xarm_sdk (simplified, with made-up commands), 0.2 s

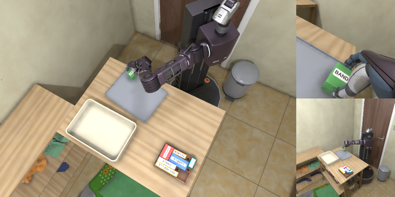R -132 -506 855, 7 -20 -98, -89 -45 3, 50, tips 13 4 105, 20 66 105, 5 66 105, -8 34 53, -17 33 48. Base. Camera 624 -607 2148, -37 9 -92, 39 92 -7
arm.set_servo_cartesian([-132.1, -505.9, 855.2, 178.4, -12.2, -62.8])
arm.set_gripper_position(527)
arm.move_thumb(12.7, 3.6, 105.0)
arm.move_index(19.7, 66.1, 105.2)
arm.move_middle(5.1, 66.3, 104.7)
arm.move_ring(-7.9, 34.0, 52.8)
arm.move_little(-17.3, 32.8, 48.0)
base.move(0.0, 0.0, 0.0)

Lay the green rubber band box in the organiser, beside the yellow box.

arm.set_servo_cartesian([-130.5, -506.0, 896.1, 178.3, -12.2, -62.8])
arm.set_gripper_position(370)
arm.move_thumb(13.4, 16.5, 104.7)
arm.move_index(19.0, 56.3, 104.3)
arm.move_middle(5.1, 59.4, 103.8)
arm.move_ring(-7.9, 34.1, 51.2)
arm.move_little(-17.4, 32.9, 46.0)
base.move(-0.1, 0.0, 0.0)
